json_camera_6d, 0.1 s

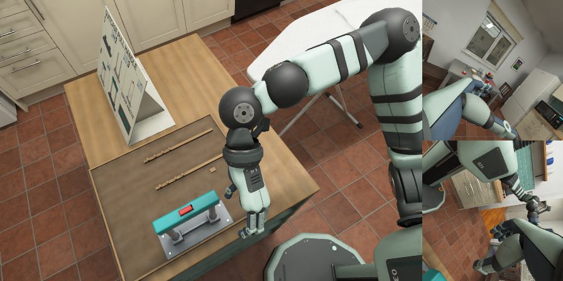R 54 133 474, -30 65 70, 51 73 -45, 59, tips 12 3 105, 18 76 105, 3 75 105, -11 76 102. L 2 356 227, -52 -71 48, 85 -48 22, 81, tips 13 10 103, 18 -89 104, 3 -89 105, -11 -90 102. Base. Camera 794, -5 -49 -87
{"right": {"position": [0.054, 0.133, 0.474], "rotation": [0.805, -0.226, 0.548, 0.513, 0.730, -0.452], "gripper": 0.059, "thumb": [0.012, 0.003, 0.105], "index": [0.018, 0.076, 0.105], "middle": [0.003, 0.075, 0.105], "ring": [-0.011, 0.076, 0.102]}, "left": {"position": [0.002, 0.356, 0.227], "rotation": [-0.070, -0.521, -0.851, 0.851, -0.476, 0.222], "gripper": 0.081, "thumb": [0.013, 0.010, 0.103], "index": [0.018, -0.089, 0.104], "middle": [0.003, -0.089, 0.105], "ring": [-0.011, -0.090, 0.102]}, "base": [0.000, 0.000, 0.000]}

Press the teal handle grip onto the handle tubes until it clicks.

{"done": true}
